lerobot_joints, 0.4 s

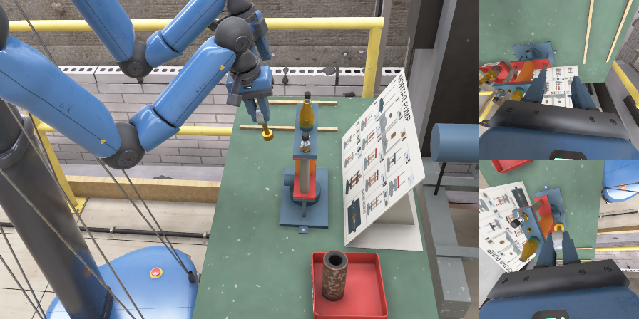R joints -28 20 107 0 -114 -55, 510 10 338, 20 10 -98, -97 13 -18, 17. L joints 6 12 119 8 -114 -26, 517 232 341, 29 -10 -95, 41 91 3, 50. Torso joints 818. Base. Camera 521 -893 1048, -6 73 -68, 100 1 -8
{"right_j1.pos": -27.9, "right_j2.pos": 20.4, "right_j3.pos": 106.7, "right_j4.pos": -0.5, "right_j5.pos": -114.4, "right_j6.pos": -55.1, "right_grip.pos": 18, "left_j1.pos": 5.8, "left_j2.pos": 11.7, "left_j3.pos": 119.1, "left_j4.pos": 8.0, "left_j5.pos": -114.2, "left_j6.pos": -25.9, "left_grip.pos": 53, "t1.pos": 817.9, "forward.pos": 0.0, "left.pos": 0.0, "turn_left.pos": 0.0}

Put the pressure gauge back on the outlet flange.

{"right_j1.pos": -25.5, "right_j2.pos": 29.6, "right_j3.pos": 100.0, "right_j4.pos": -0.5, "right_j5.pos": -114.6, "right_j6.pos": -57.6, "right_grip.pos": 8, "left_j1.pos": 5.8, "left_j2.pos": 11.7, "left_j3.pos": 119.0, "left_j4.pos": 8.0, "left_j5.pos": -114.2, "left_j6.pos": -25.9, "left_grip.pos": 53, "t1.pos": 817.9, "forward.pos": 0.1, "left.pos": 0.0, "turn_left.pos": 0.0}
